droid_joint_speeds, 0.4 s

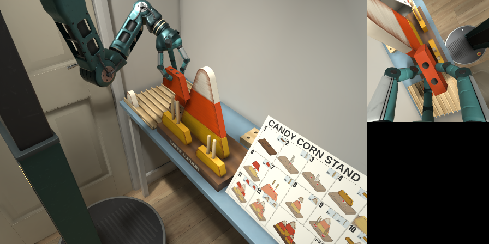R joints -13 5 119 -62 -105 -133, 394 -75 289, -4 -35 -93, -41 86 -31, 26, tips 0 -19 150, 23 13 152, -16 9 150. Torso joints 827. Base. Camera -182 -746 780, 52 58 -63, 73 -68 -2

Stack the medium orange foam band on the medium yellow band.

[0.07, -0.07, 0.07, 0.01, 0.02, -0.04, 0.92, 0.000, 0.000, 0.000, 0.000, 0.000, 0.000, 0.000, 0.000, 0.000, 0.000, 0.000, 0.000, 0.000]
